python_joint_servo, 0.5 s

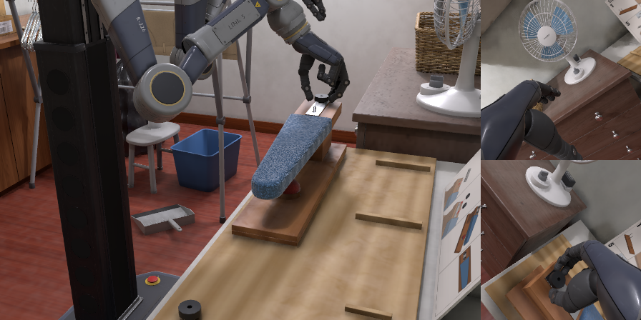R joints 6 34 -56 100 9 -87 35, 461 38 149, 0 -1 -100, 94 35 -1, 30, tips 15 24 124, 24 69 125, 7 69 125, -10 43 56, -22 42 51. L joints 34 3 35 137 52 -103 -40, 323 357 243, 34 0 -94, -94 0 -34, 96, tips 15 12 123, 21 -106 124, 4 -106 125, -13 -107 122, -28 -104 102. Torso joints 640. Base. Camera 705 -1077 477, -33 86 -39, 93 35 -1
right.servo_j([0.112, 0.601, -0.978, 1.742, 0.159, -1.524, 0.603])
right.gripper.move(0.030)
right.move_thumb(0.015, 0.024, 0.124)
right.move_index(0.024, 0.069, 0.125)
right.move_middle(0.007, 0.069, 0.125)
right.move_ring(-0.010, 0.043, 0.056)
right.move_little(-0.022, 0.042, 0.051)
left.servo_j([0.599, 0.049, 0.605, 2.385, 0.907, -1.802, -0.695])
left.gripper.move(0.096)
left.move_thumb(0.015, 0.012, 0.123)
left.move_index(0.021, -0.106, 0.124)
left.move_middle(0.004, -0.106, 0.125)
left.move_ring(-0.013, -0.107, 0.122)
left.move_little(-0.028, -0.104, 0.102)
torso.move(0.640)
base.move(0.000, 0.000, 0.000)

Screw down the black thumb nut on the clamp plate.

right.servo_j([0.274, 0.799, -0.980, 1.477, 1.063, -1.390, -0.637])
right.gripper.move(0.031)
right.move_thumb(0.015, 0.025, 0.124)
right.move_index(0.024, 0.070, 0.125)
right.move_ring(-0.010, 0.040, 0.065)
right.move_little(-0.021, 0.038, 0.057)
left.servo_j([0.599, 0.051, 0.605, 2.386, 0.907, -1.804, -0.695])
